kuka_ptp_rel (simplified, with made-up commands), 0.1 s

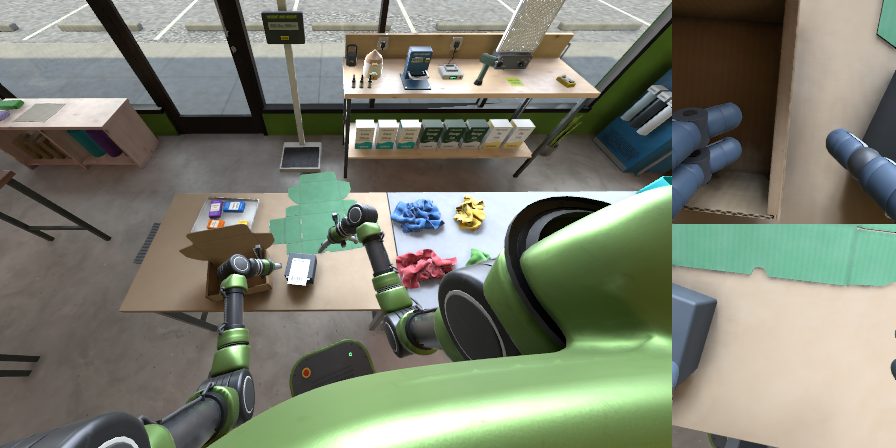R joints 4 0 101 40 -93 88, 500 -178 981, 17 -2 -98, 0 -100 2, 126, tips 0 -75 146, 12 74 147, -12 74 147. L joints -5 1 84 38 -72 73, 535 126 895, 35 4 -94, -12 -99 -9, 51, tips 0 35 146, 12 -33 147, -12 -33 147. Torso joints 809. Base. Head -20 57. Camera 99 -24 1801, 51 -18 -84, -34 -94 0

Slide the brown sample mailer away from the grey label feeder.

L: PTP_REL {A1 0.28, A2 -0.03, A3 -1.20, A4 0.31, A5 0.79, A6 -1.04}
L: GRIP(41.8)
L: SET_thumb({thumb_x 0.0, thumb_y -1.0, thumb_z 0.0})
